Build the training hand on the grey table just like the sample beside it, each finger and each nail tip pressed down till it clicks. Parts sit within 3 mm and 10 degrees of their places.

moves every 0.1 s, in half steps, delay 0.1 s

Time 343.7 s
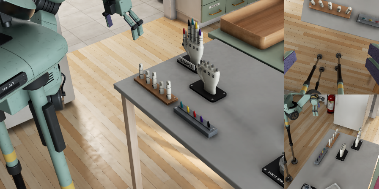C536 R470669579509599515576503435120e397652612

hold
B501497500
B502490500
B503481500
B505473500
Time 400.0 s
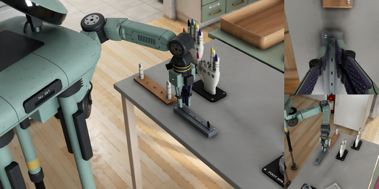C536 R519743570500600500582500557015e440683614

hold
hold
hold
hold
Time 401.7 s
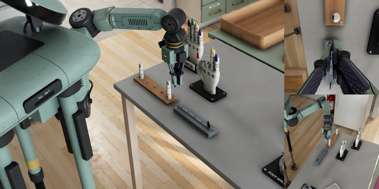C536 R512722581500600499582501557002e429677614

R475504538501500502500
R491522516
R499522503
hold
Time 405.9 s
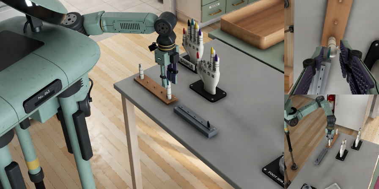C536 R507734592500600500568500573029e420681615

R500516500
hold
R500502500
R500500500500500500482
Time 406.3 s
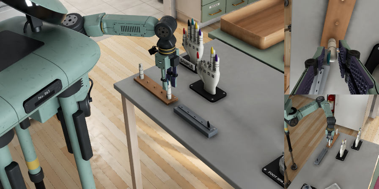C536 R507737592500600500567500574026e420682615

hold
R500500500
hold
hold
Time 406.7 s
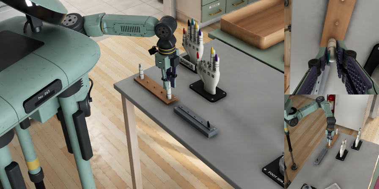C536 R507737592500600500567500574017e420682615

hold
hold
hold
hold
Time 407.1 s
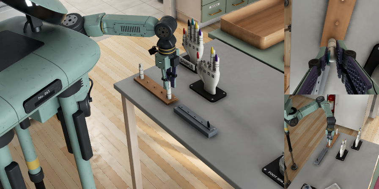C536 R507737592500600500567500574016e420682615

hold
R500478500
R503454501
R511428503e512472493
R523414505e527468492
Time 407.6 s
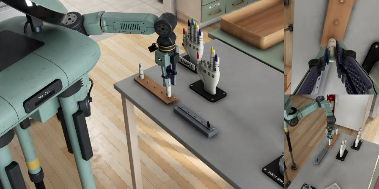C536 R507732592500600500567500574016e420680615

R541408512
R555412518
R568416520
R573424522
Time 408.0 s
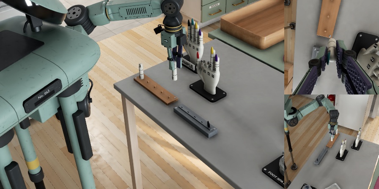C536 R515713595500600500567501574016e429672612

R581428524
R587436525
R591450528
R591466528
